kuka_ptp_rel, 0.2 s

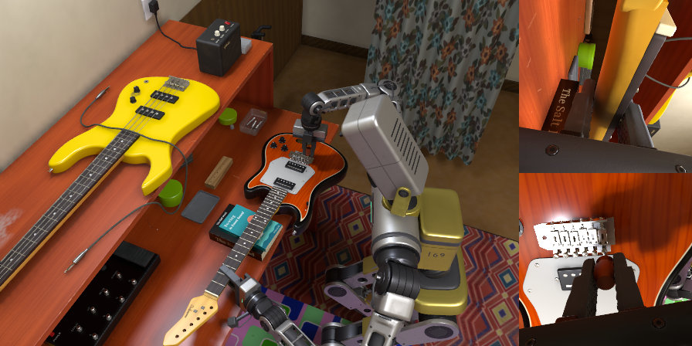R joints 43 91 -30 125 -80 98 -46, 312 -365 111, 2 5 -100, -99 16 -1, 17. L joints 17 51 -34 114 -136 6 94, 518 145 85, 78 -63 -1, -3 -5 100, 22. Torso joints 223. Base. Camera 263 916 1368, 12 -67 -73, -99 -15 -3

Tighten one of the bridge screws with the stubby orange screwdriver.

R: PTP_REL {A1 -0.27, A2 0.34, A3 0.17, A4 0.11, A5 0.12, A6 -0.28, A7 -26.05}
R: GRIP(0.4)
L: GRIP(0.0)
